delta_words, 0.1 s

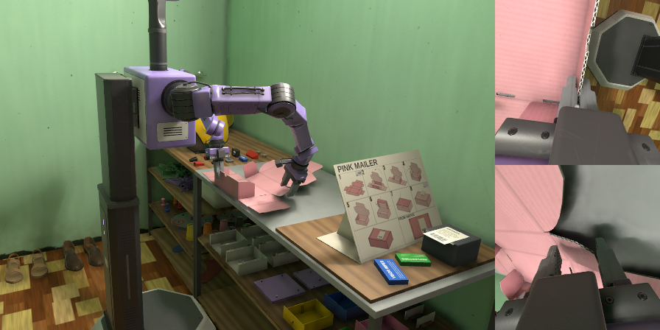R 188 604 1640, -24 90 36, 41 43 -81, 51. L -98 595 1743, 13 96 -24, -88 0 -47, 7. Base. Camera 649, 1 30 95, 100 -4 0

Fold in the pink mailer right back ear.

R left 23 up 24 away 8 tipnear 10 ccw 1 tipleft 6 close 8 L right 1 down 1 near 2 tipaway 0 close 7 B500500500
